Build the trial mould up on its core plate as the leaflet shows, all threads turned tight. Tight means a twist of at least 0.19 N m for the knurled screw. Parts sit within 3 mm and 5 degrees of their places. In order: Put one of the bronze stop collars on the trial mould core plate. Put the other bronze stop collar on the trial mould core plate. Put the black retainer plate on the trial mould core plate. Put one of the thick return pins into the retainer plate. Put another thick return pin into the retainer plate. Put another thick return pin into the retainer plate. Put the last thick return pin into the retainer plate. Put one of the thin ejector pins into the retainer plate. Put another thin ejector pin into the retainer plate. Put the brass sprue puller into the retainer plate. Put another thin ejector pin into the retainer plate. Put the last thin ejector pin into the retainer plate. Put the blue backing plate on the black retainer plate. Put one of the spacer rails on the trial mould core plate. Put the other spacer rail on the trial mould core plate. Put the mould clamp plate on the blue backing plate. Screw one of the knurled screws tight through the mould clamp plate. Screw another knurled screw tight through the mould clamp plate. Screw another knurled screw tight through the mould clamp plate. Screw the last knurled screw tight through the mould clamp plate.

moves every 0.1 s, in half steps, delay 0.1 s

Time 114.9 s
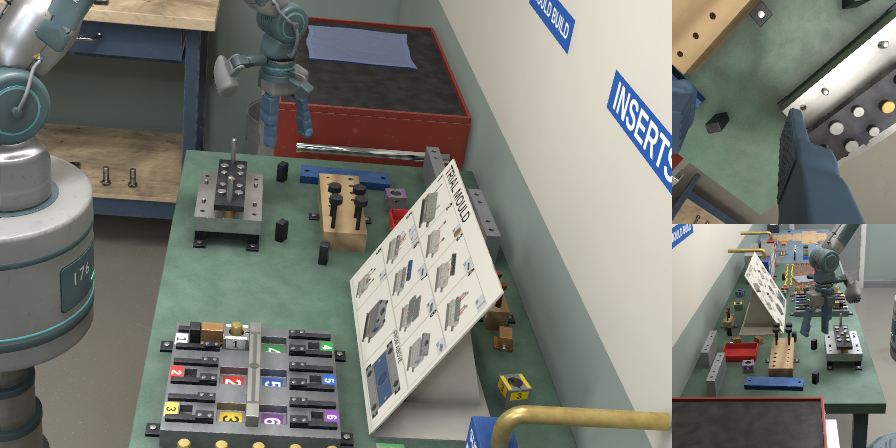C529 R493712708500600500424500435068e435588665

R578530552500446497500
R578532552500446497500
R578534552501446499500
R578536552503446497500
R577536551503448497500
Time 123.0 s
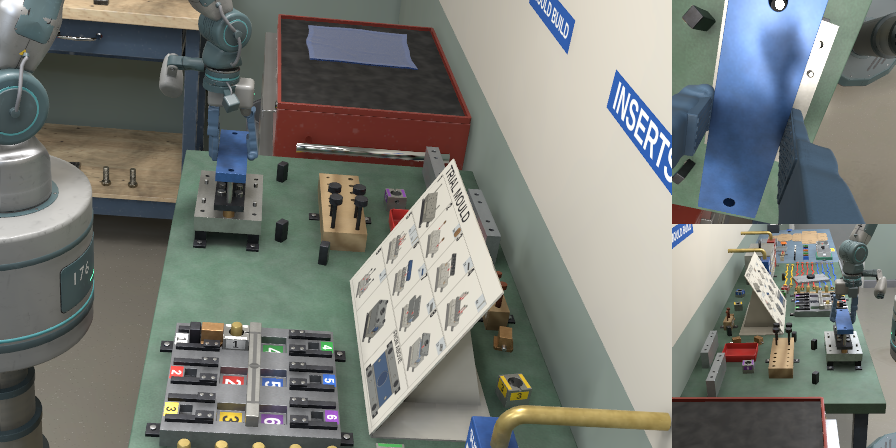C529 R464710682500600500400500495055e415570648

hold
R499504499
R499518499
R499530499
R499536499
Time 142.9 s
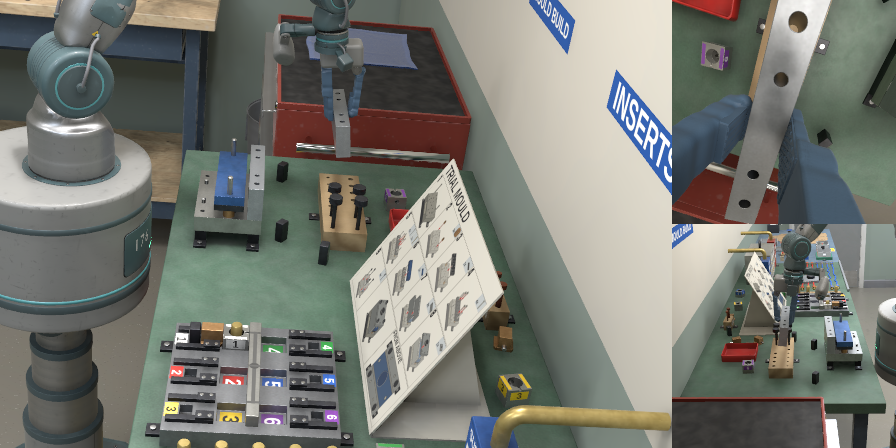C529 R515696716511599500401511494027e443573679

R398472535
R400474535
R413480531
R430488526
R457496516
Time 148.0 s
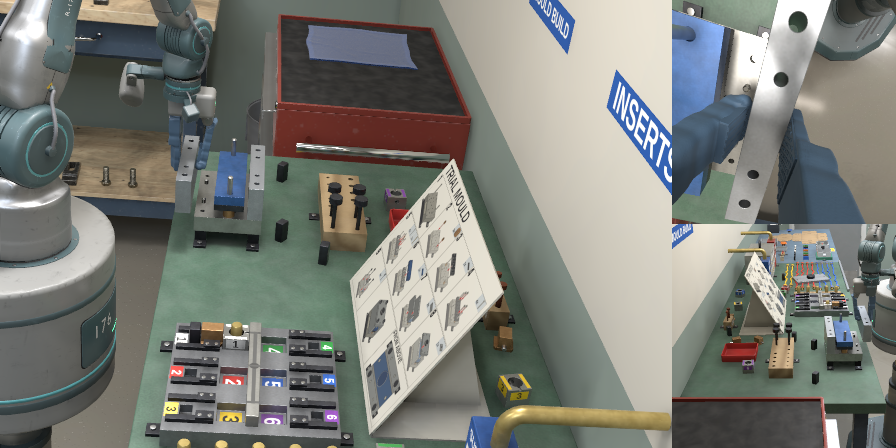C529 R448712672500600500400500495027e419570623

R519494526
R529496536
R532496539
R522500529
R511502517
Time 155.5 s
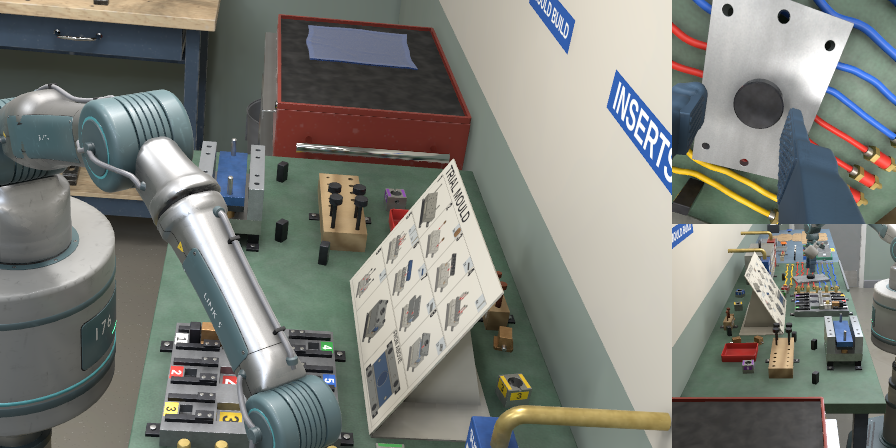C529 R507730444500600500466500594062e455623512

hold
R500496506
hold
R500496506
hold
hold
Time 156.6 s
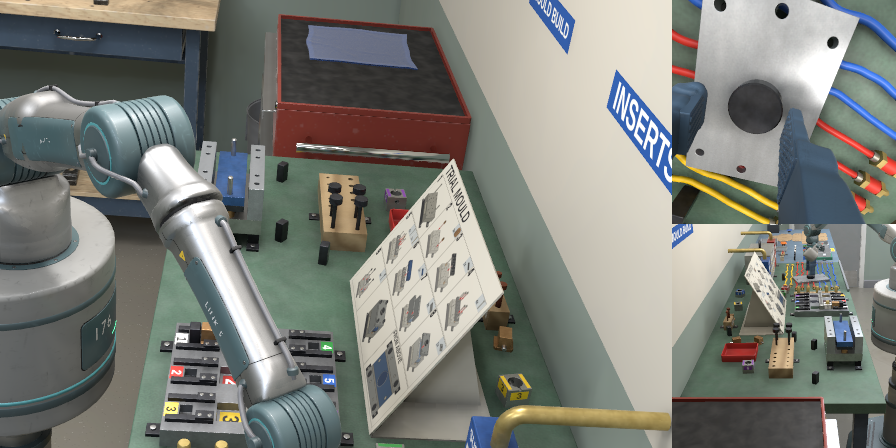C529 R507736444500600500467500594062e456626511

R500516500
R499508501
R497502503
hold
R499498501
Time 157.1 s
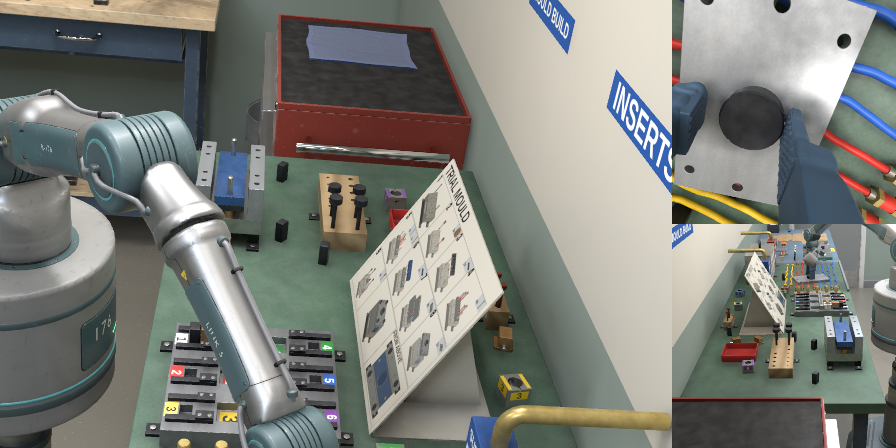C529 R507741444500600500468500595062e456628511

R499498501500500500460
R499498501500500500460
R499498501499500499460
R497498503499500499460
R499498504499500499490
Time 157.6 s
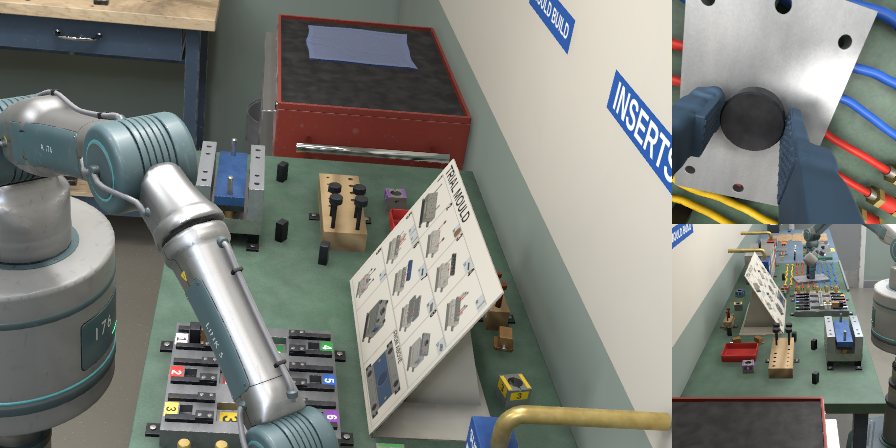C529 R507741444500600500468500595049e456629510

R499498504499500499490
R499490504497500500490
R497478503
R499458501499500499500
R499436501
R499430501
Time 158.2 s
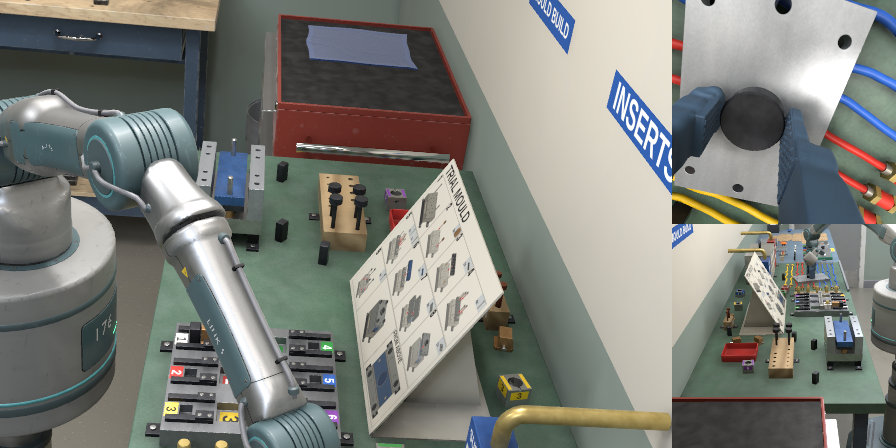C529 R507738444500600501468499595049e456627511

R499448501
R500472500
R500486500
hold
hold
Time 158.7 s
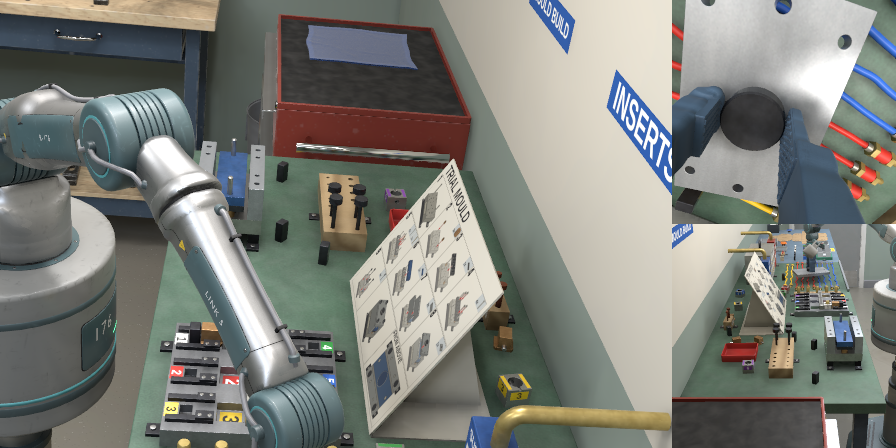C529 R507730444500600501468499595049e455622512

hold
hold
R497478517496498499500
R494468537496494499500
R492458569497490500500
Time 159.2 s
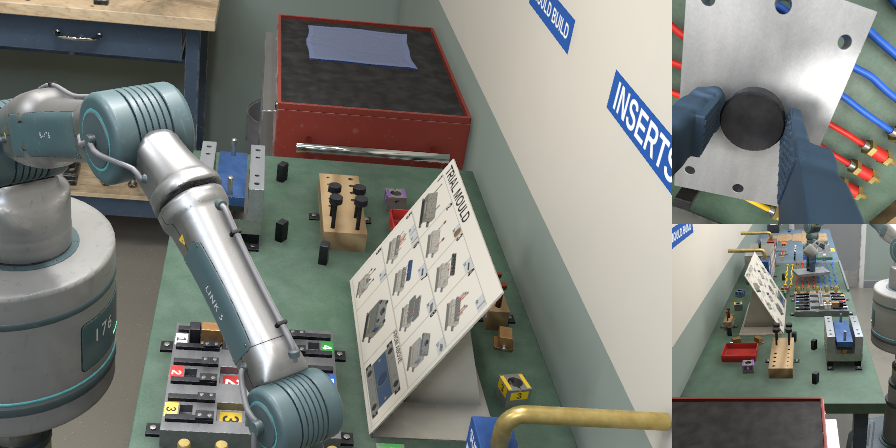C529 R507728446500600500467500594049e454620513

R487460593499486501500
R487464607499484499500
R487468610499484499500
R485470609500484500500
R487472607501484501500
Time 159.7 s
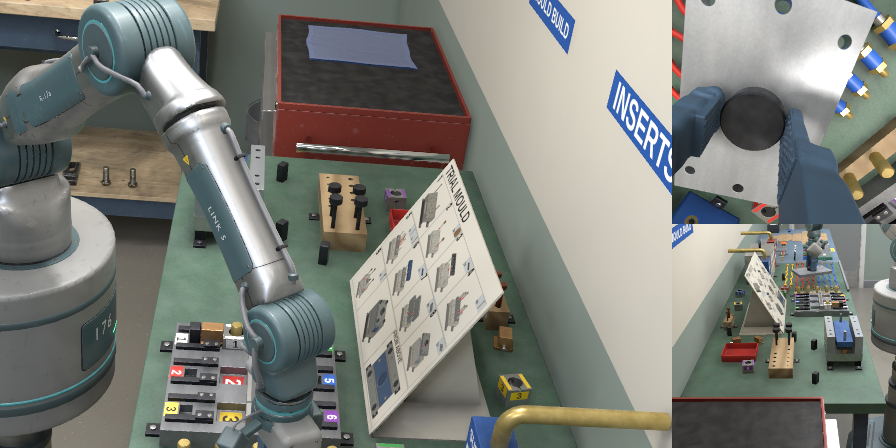C529 R504721471501600499454501589049e452600527

R487472610500482500500
R487474610500482500500
R485474611500484500500
R487476610500484500500
R487476610500484500500
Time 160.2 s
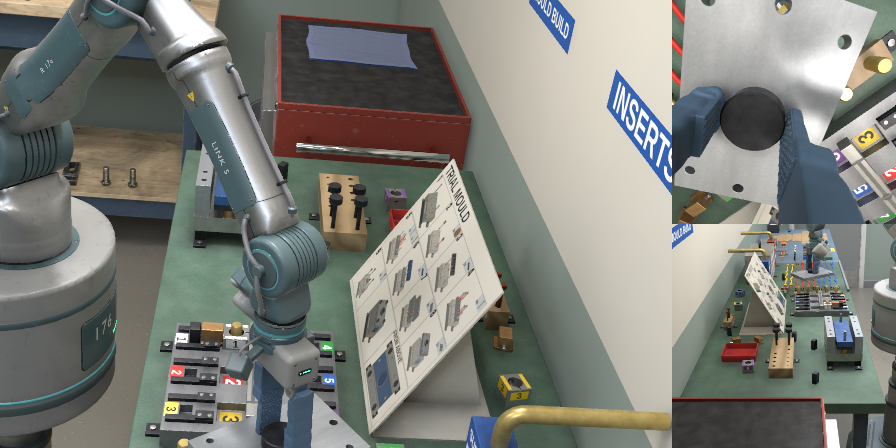C529 R501716500500600499440501580049e448585544

R487476610500484500500
R488476609499484499500
R487478610499482499500
R487478610500482500500
R487478610500484500500
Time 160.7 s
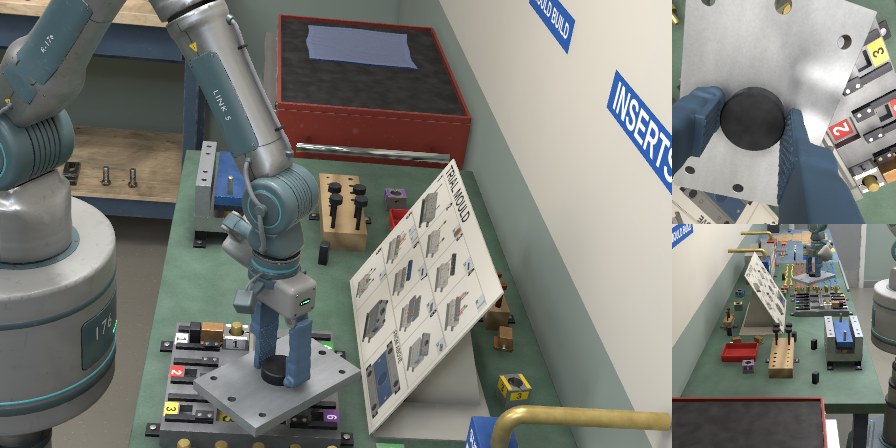C529 R498712530500600499428501569049e443575560

R488478609500484500500
R487480610500484500500
R487480610501484499500
R487480610501482499500
R488478609499482499500
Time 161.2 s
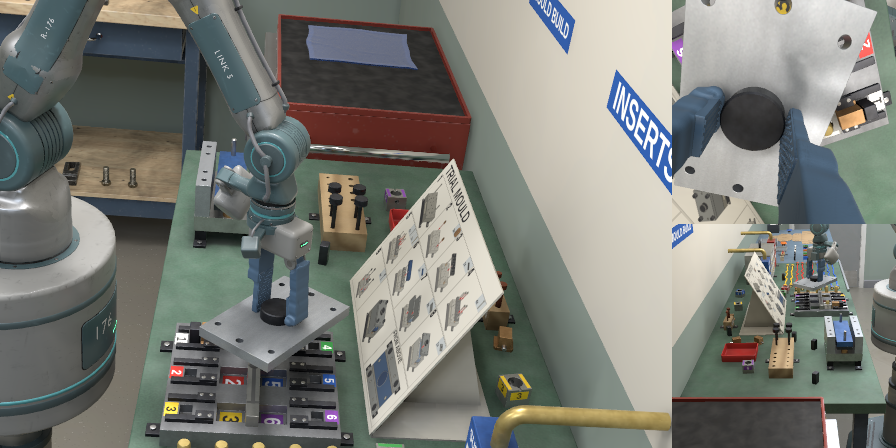C529 R494708562500600499417500556049e436569577

R488480609499484499500
R489480610501484499500
R487480610501484499500
R488480609501482499500
R488480609501482499500
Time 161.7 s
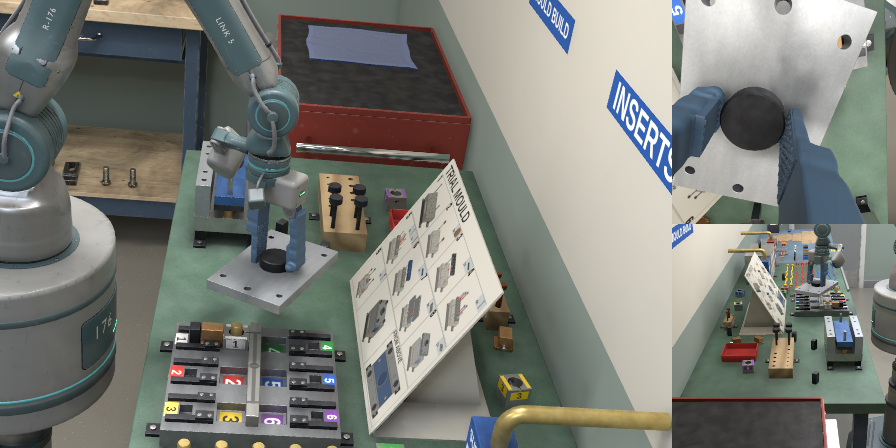C529 R491705588500600498410501544049e431566587

R488480609501484499500
R488480609501484499500
R488480609501482499500
R489482610501482499500
R489482610501484499500
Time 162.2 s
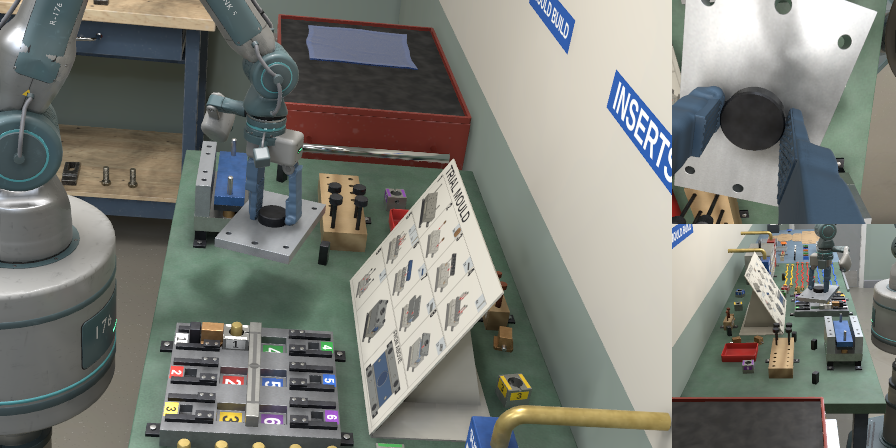C529 R488702618500600499404500528049e428566596

R488482609501484499500
R488482609501484499500
R488482609501484499500
R489484610501482499500
R488486609501482499500
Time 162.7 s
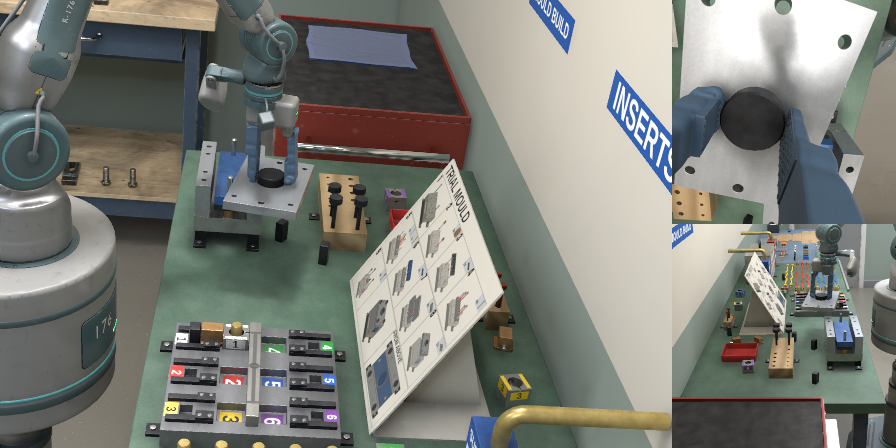C529 R485700650499600499401500511049e429568610

R489488610501484499500
R490490607501484499500
R491494592501486499500
R492498572501490499500
R495500544500494497500
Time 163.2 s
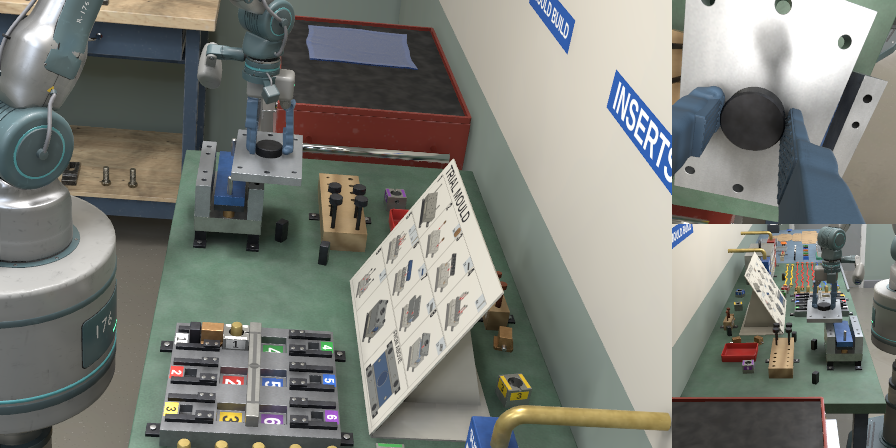C529 R482700674499600499400499498049e431573621

R498500521501496496500
R500498506
R499494499501500499500
hold
hold
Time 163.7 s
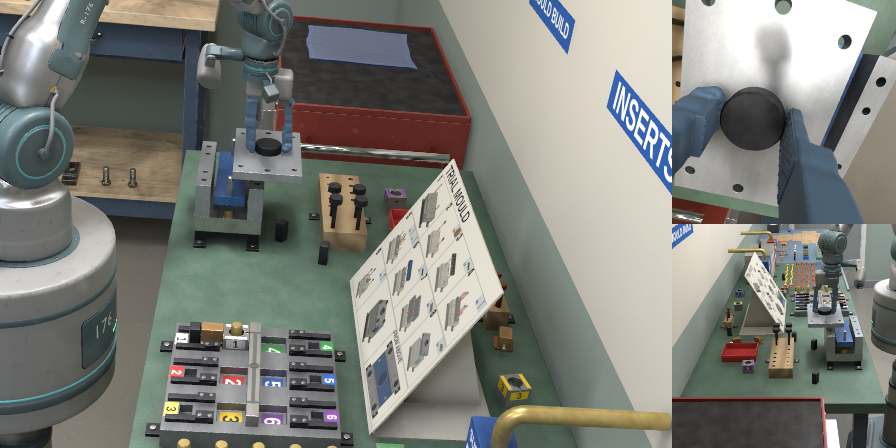C529 R482702679499600499400499496049e432575625

hold
hold
R497490497501500496500
R497490494
hold
hold
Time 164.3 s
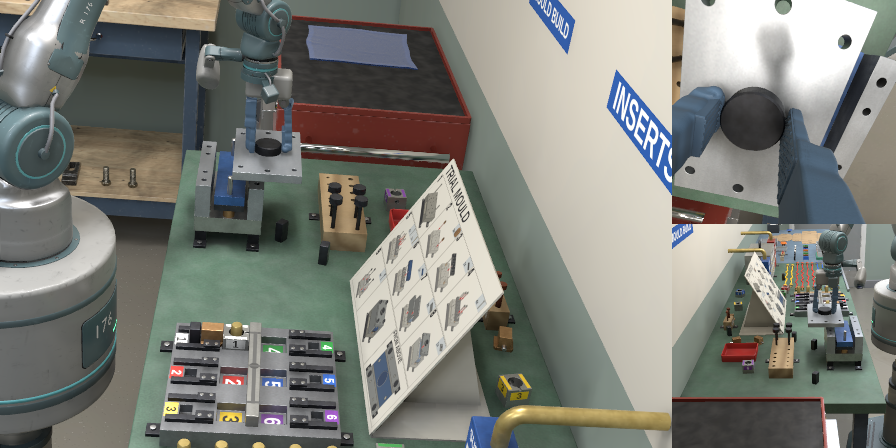C529 R482702678500600500400500496049e432574625

R499490499
hold
R492490500
R476490504
R457490508
R440490513
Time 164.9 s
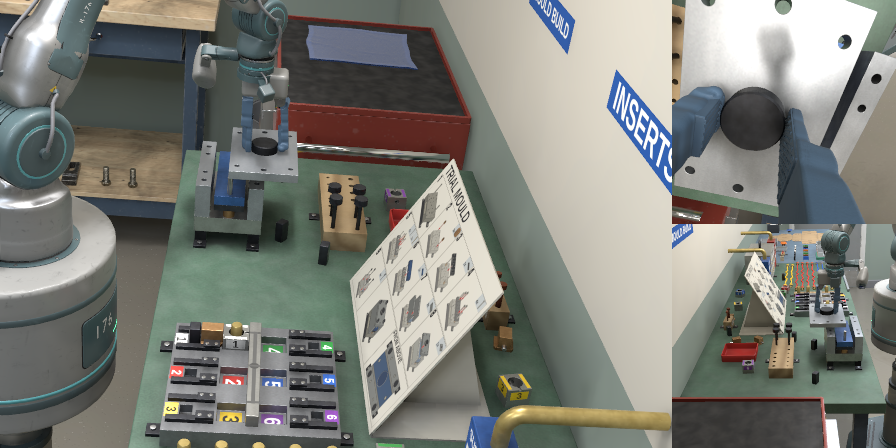C529 R479702679500600500400500496049e431574625

R436490514500500500500
R446492513
R464496509
R480502502
R489504500
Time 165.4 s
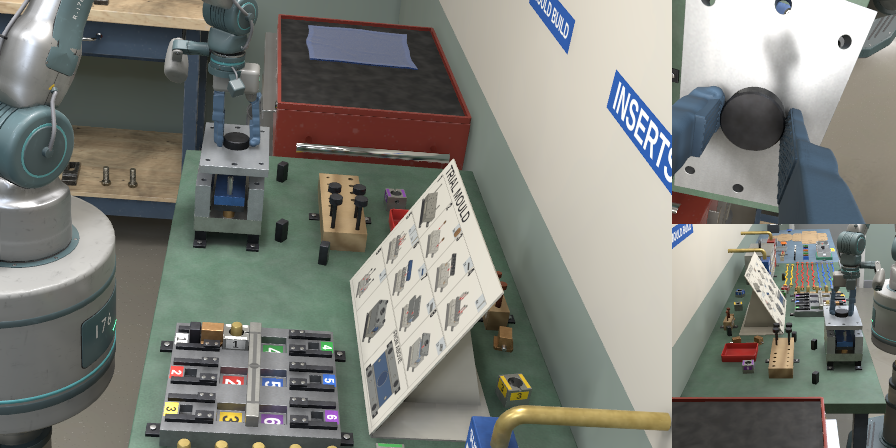C529 R466703683500600499400500496049e425573626

R494504500
R497504500
R499508499
R499510499
R499514499
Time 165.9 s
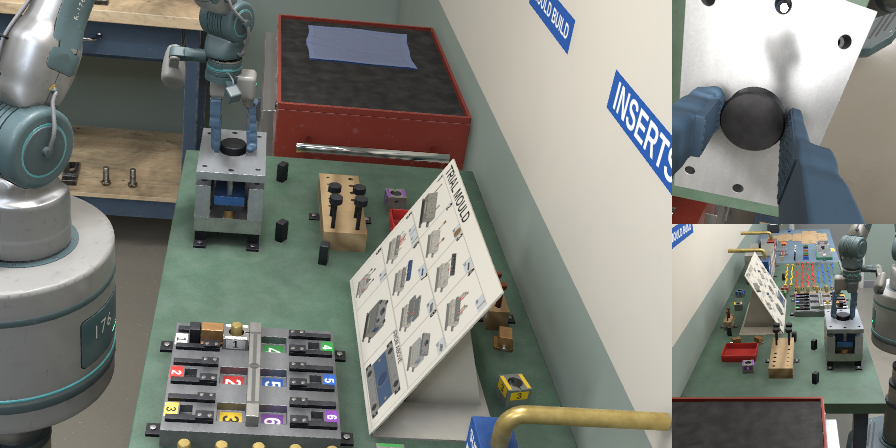C529 R465707683500600500400500496049e426574628

R499504499
hold
hold
R499500499500500500510
hold
hold
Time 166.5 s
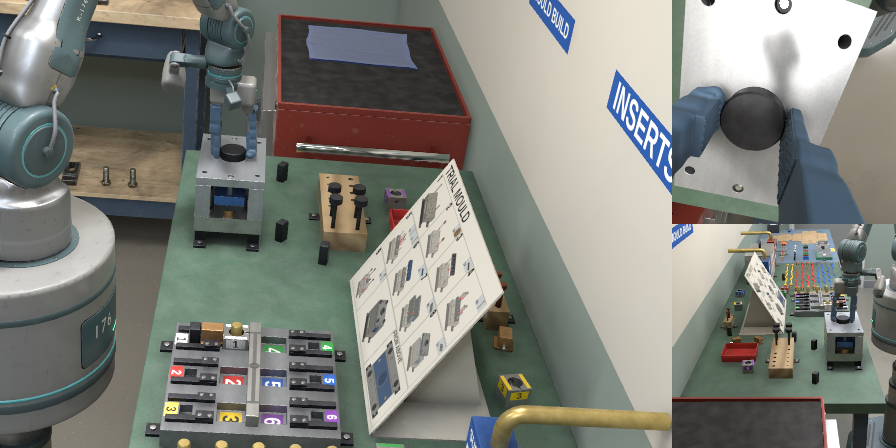C529 R465709683500600500400499496049e427575629

hold
hold
R496498499
hold
hold
hold
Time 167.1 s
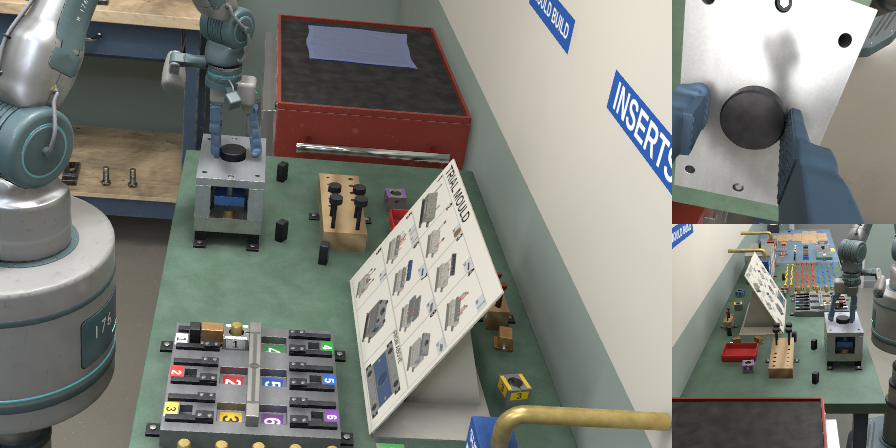C529 R465709683500600500400500496059e427575629

hold
hold
R496498496
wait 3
R496482499
R499466499
R514460497500494500500
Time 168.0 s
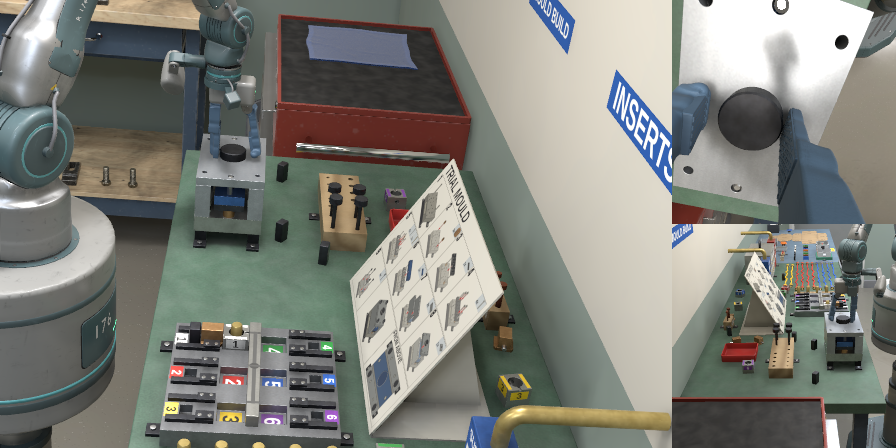C529 R465708683499600499400499496059e426574628

R535464494500488500472
R565478493500478500500
R589494492499468499500
R601508492499466499500
R601514492501466499500
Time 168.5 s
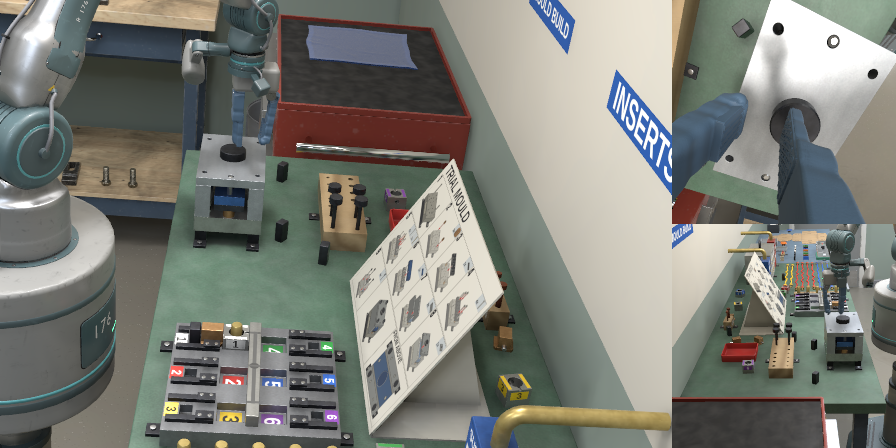C529 R481701682499600499403499477031e434576627

R601516492501464499500
R599518491500464497500
R599520491500466497500
R598522492500466497500
R598524492500466497500
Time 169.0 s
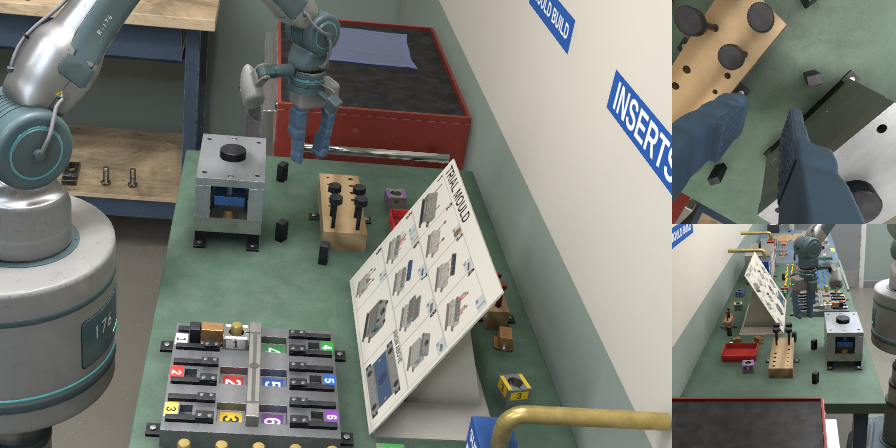C529 R506706680499600500414499449031e447585630

R595524492500468497500
R578524492501472499500
R558522494501478499500
R533514496500488497500
R514508497500496497500
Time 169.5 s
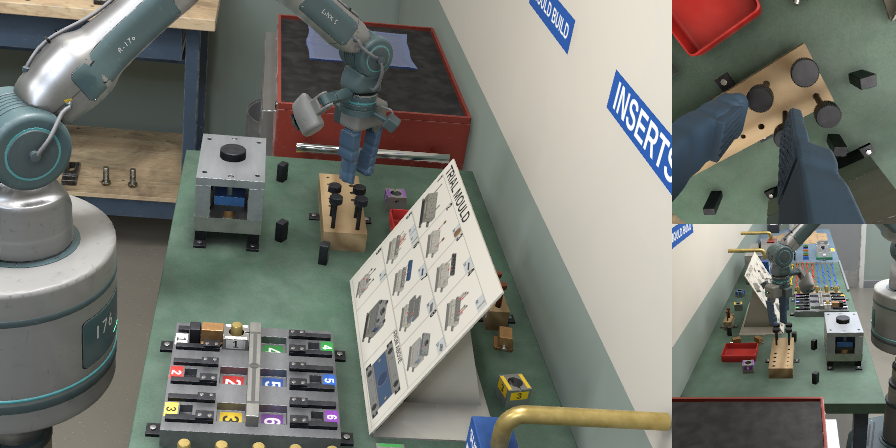C529 R529714678499600500431499428031e462598632

R501502499
R499500499
hold
R499498499500500500500
hold
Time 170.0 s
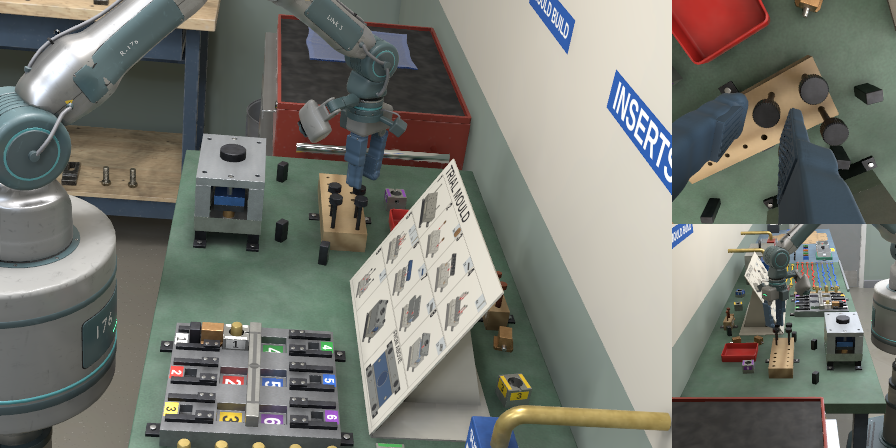C529 R531715678500600500432500426031e463600632

R497498497
R497508500
R497520503
R500526503
R501520501
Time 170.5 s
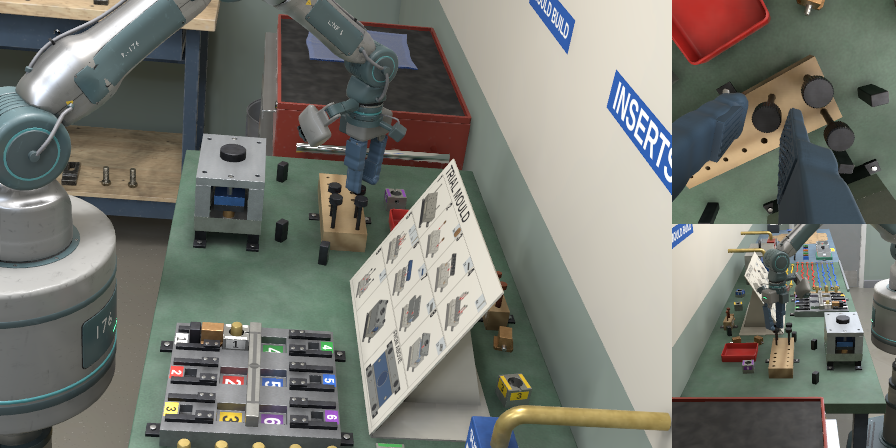C529 R531719678500600500432500426031e464601633

R500510500
R497502500
hold
hold
R499498499500500500469
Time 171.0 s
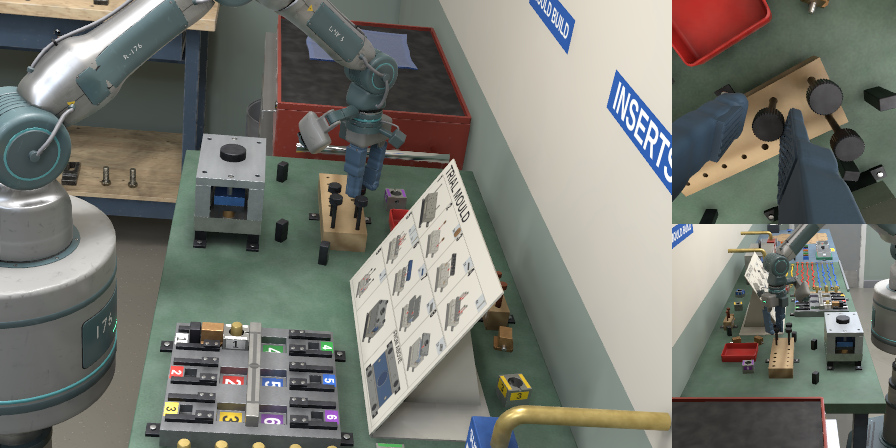C529 R531721679500600500432500426031e465603634

hold
hold
hold
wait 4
R499494499
hold
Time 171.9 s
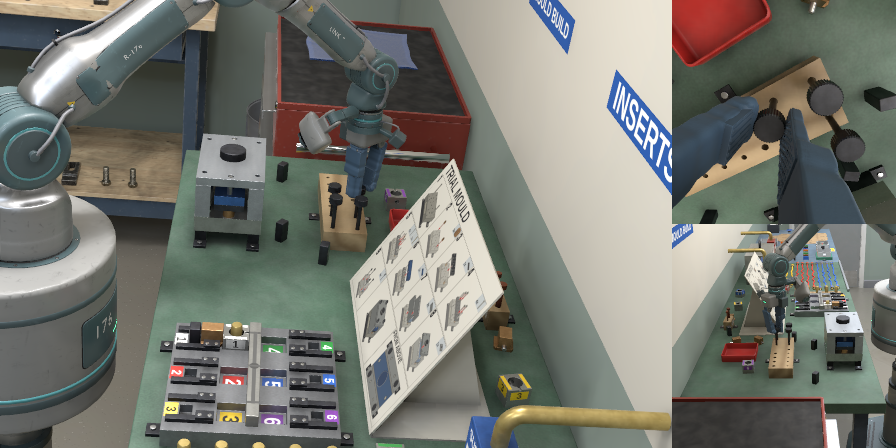C529 R532722679500600500432500426023e466603634

hold
hold
R497480500
R497460500
R496430499
R493408496500496500500
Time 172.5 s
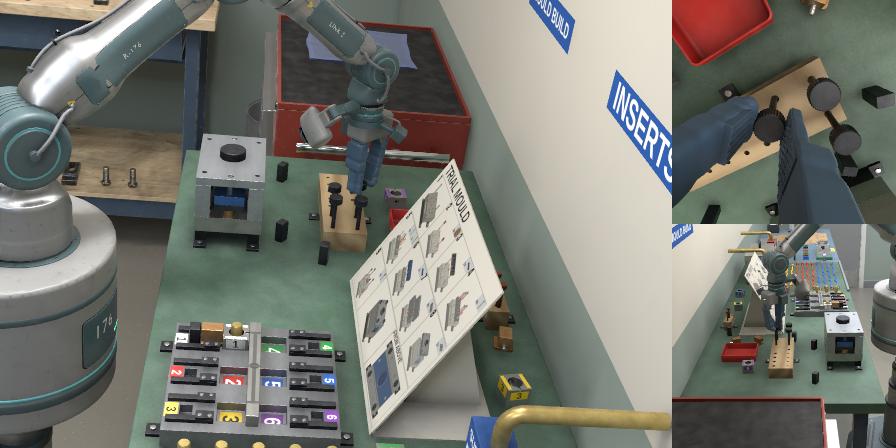C529 R532718679500600500432500426023e464601633

R482394493500490500500
R468396490500482500500
R449408485500470500500
R432422479500458500500
R420444474499450501500
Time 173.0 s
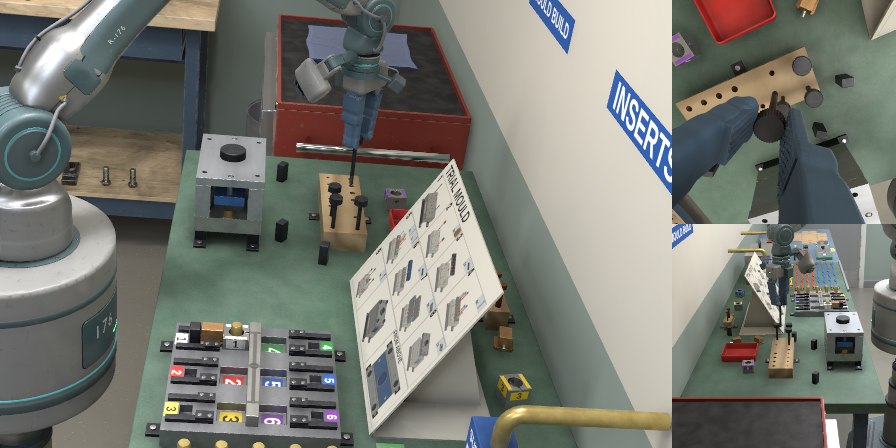C529 R524691677500600500447501415023e450584625

R414462474499446501500
R414480474499446501500
R413488473499446501500
R413494473499446501500
R417496474500446500500
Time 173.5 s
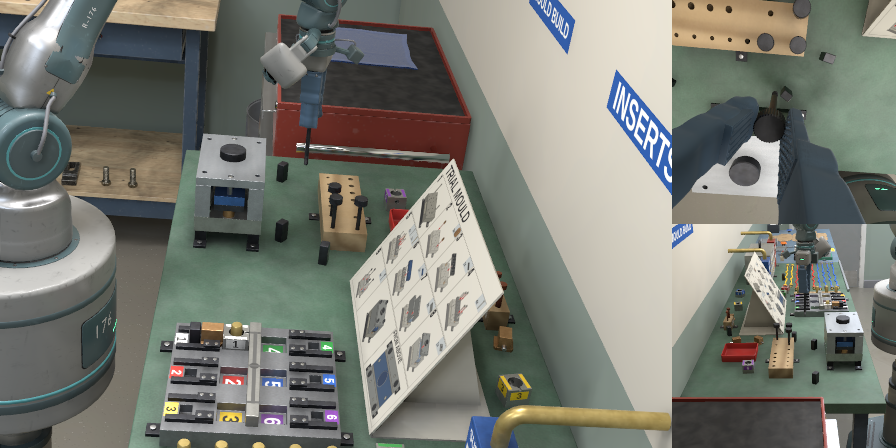C529 R504684671500600500489500401023e437574618

R428500477500454500500
R442502481499464501500
R463506488499478501500
R482506495500490500500
hold
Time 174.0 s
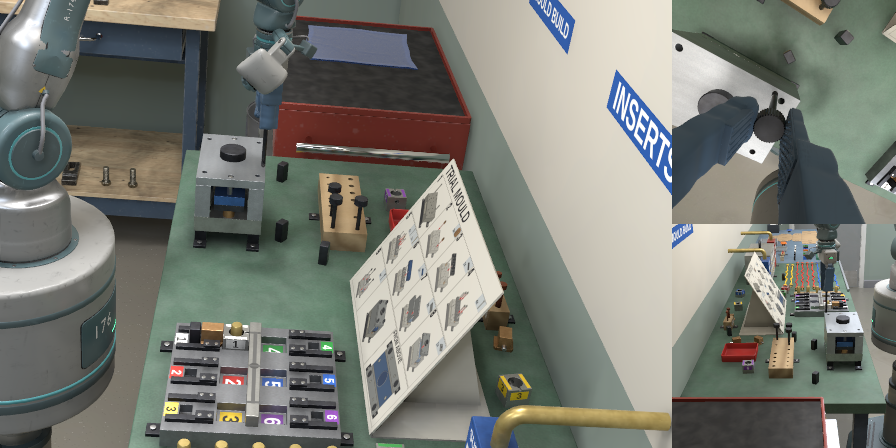C529 R487685666500600500528499404023e426568613

R497498497
hold
hold
R495498489
R492500480
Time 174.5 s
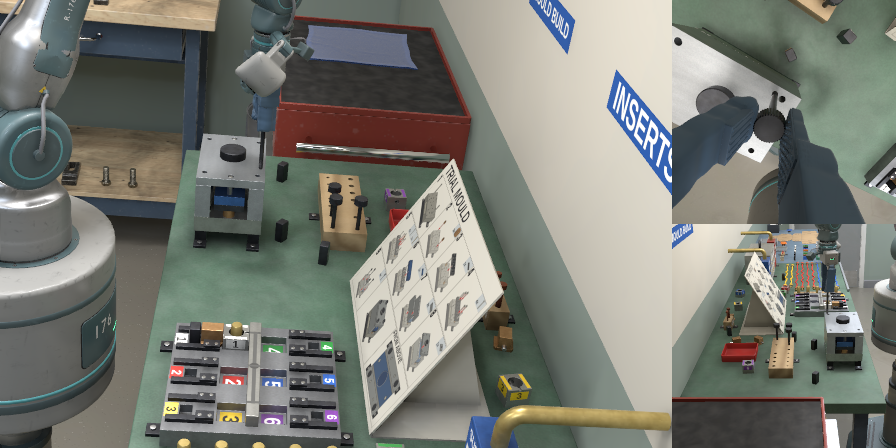C529 R487685666500600500528500404023e426568612

R492502480
R496504487
R497510494
R497512497
R497508497
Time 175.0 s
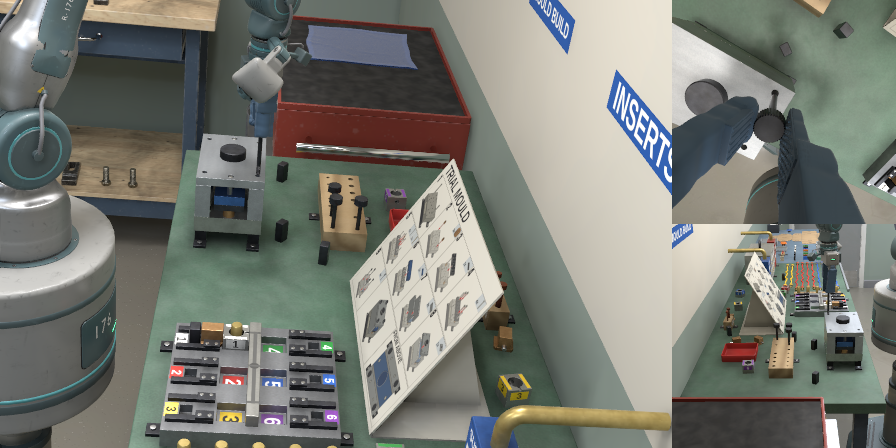C529 R486687663500600500528500404023e426568611

R497504497
R497502497
hold
hold
R497496500
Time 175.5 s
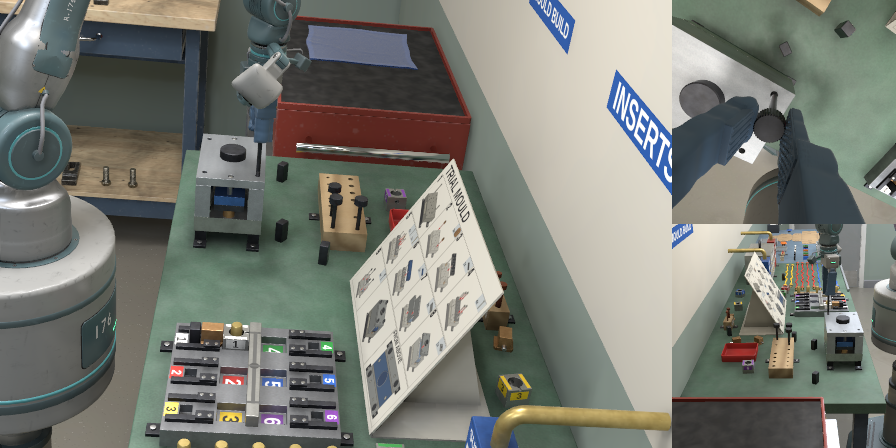C529 R486689662500600500528500404023e426568612

hold
hold
R497516497
R497534497
R499552499
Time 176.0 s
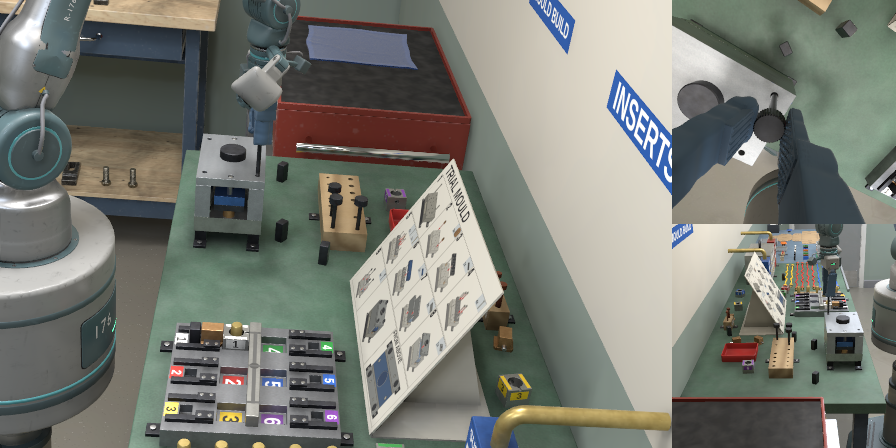C529 R486693662500600500528500404023e428569613

R497558500
R496558499
R496550499
R497534497
R497518497500508500500
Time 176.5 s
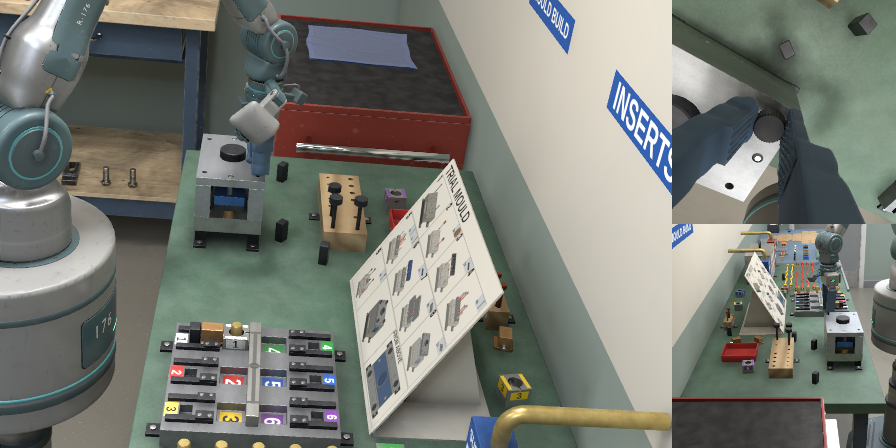C529 R485708662500600499528499404023e435573619

R493506498500548500500
R489502500501592501500
R487502501503616500500
R487502504501620499500
R489502505501620501500
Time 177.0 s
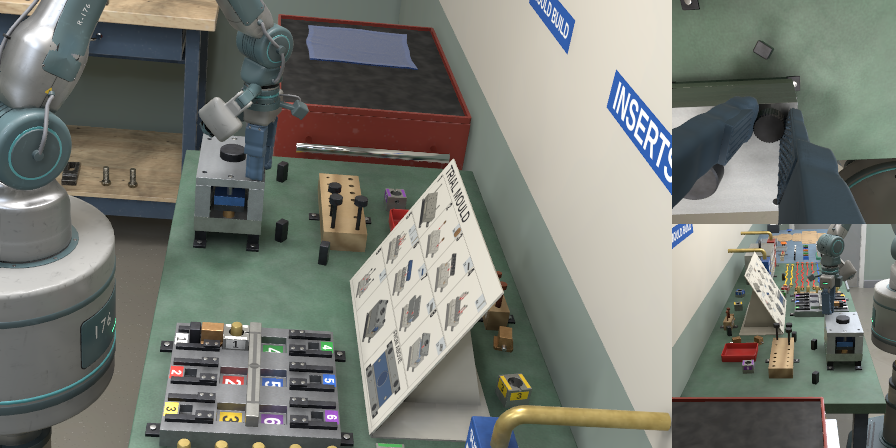C529 R483708662500600499461500408023e434573620

R491502508501620501500
R493502510503620500500
R494502511503620500500
R498502513503620500500
R500502511501620499500
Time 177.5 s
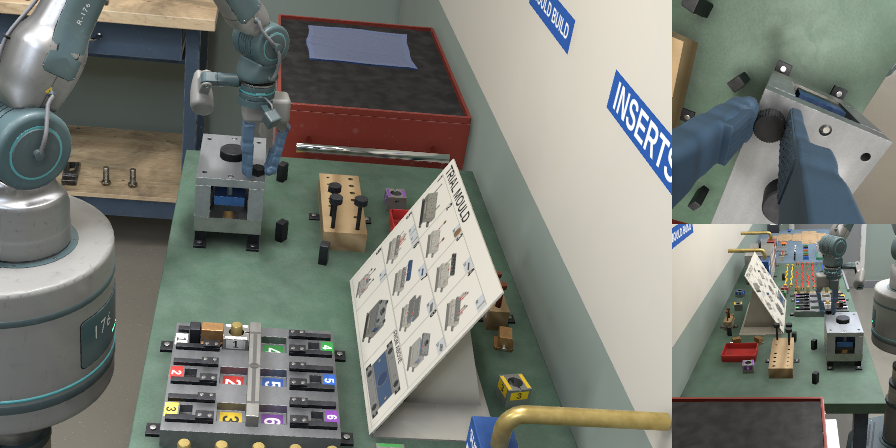C529 R482708665500600499400500505023e434574621

R504502510501620499500
R507502510501620499500
R508500509501620499500
R511500506501620499500
R511500503501620499500
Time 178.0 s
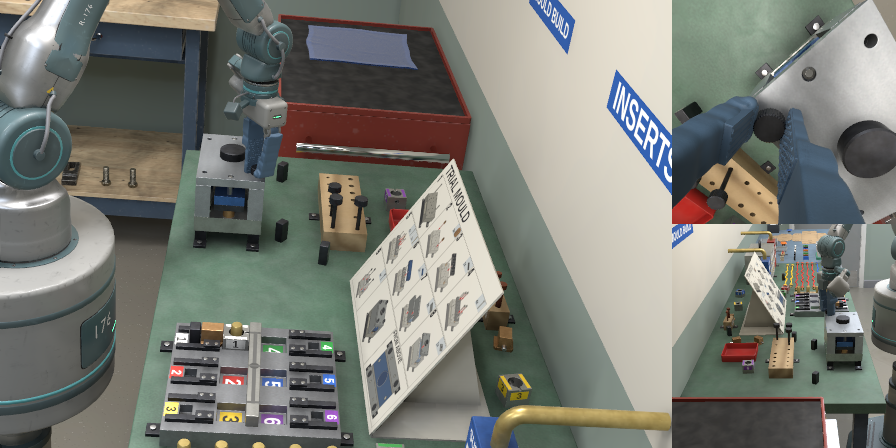C529 R483708668499600499451500587023e435575622

R511500500501620499500
R511500497500620497500
R511500495500620497500
R510500493501620499500
R507500490500620500500
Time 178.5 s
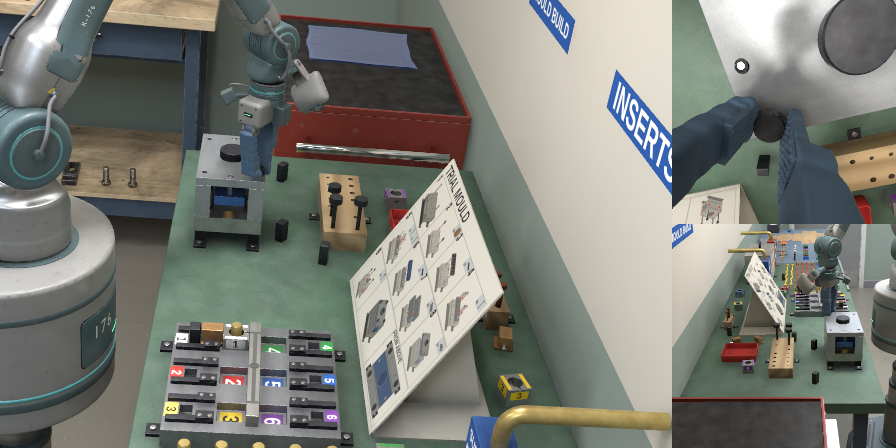C529 R486708668499600500556500583023e436575622

R506500489499620499500
R503500486499620499500
R500500486500620500500
R499500487500614500500
R497500491500580500500
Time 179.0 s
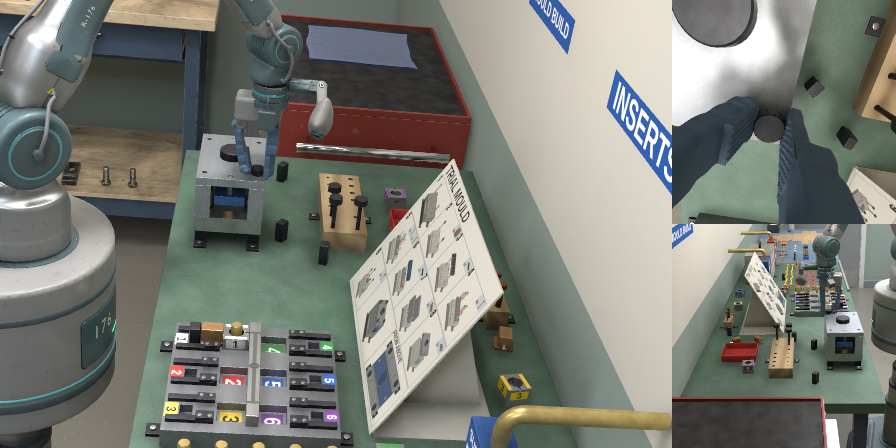C529 R487708665500600500597500477023e437575621

R497500494500544500500
R497500497500518500500
hold
R499500499
hold
R499500499500500500510
R499500499500500500509
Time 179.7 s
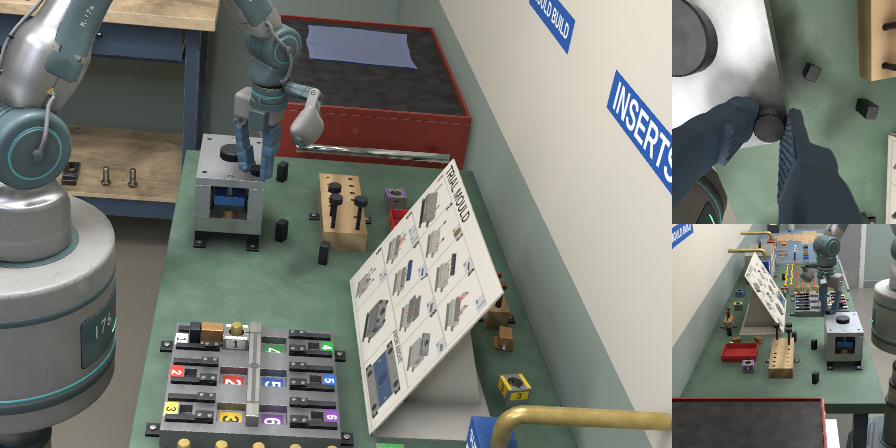C529 R487708664500600500591500458023e436575620

hold
hold
R499498499500492500500
R503496503499454499500
R507494507500412497500
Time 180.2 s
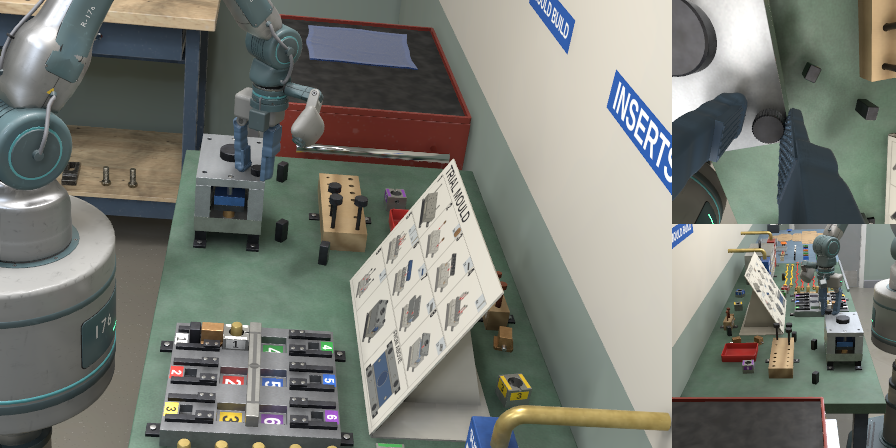C529 R487709664500600500593500464032e437575621

R503494511500390497500
R497496511500388497500
R493496513501388499500
R490496510501386499500
R487498507501386499500
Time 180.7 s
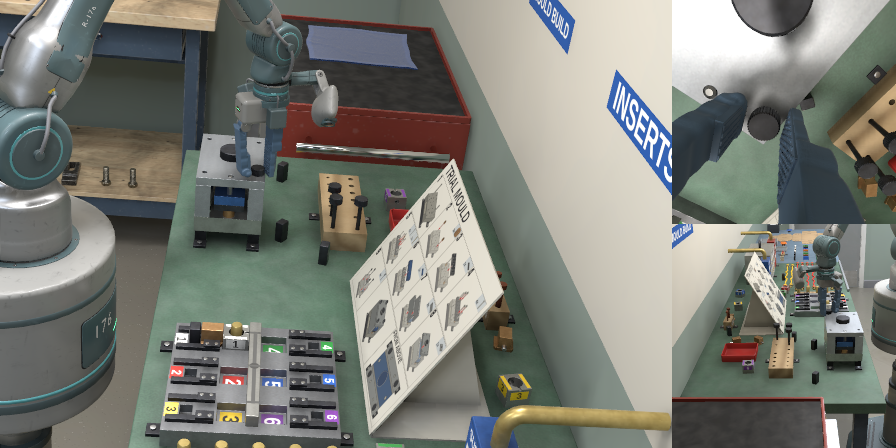C529 R488708667501600500586499551032e437575622

R484498507501388499500
R483498505503388500500
R482496501503388500500
R483496497503386500500
R483498494501386501500
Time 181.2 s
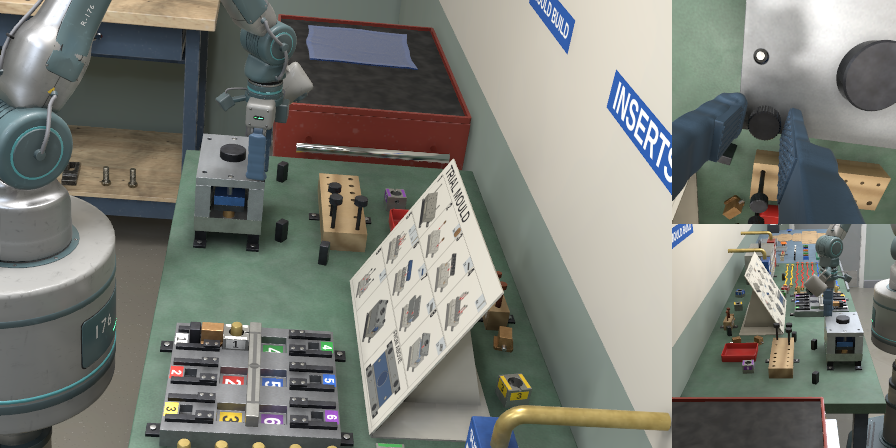C529 R485708669500600503497497600032e435575622

R485498490501388501500
R486498488501388501500
R489498486501388501500
R490498484500386503500
R493498484500386503500
